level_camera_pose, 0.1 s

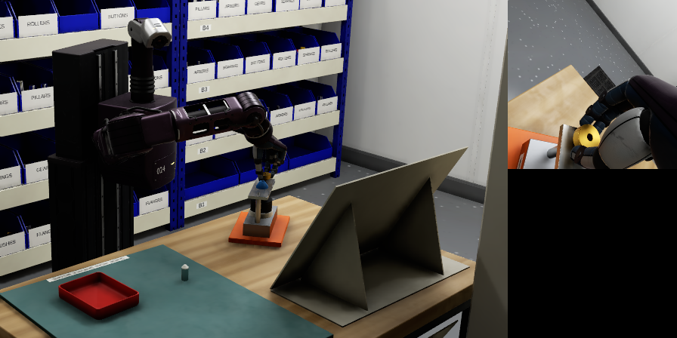R 52 633 1888, 2 100 -1, 55 0 84, 19, tips 13 23 104, 20 55 105, 5 55 105, -8 36 47, -18 35 43. Base. Camera 759, 1 31 95, 100 -4 0
R513658722502600499555500584019t500500500i500500500m500500500r500500500l500500500 B500500500

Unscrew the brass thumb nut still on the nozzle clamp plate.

R514658722500600500557500582004t499506499i500497499m500497499r500499500l501499501
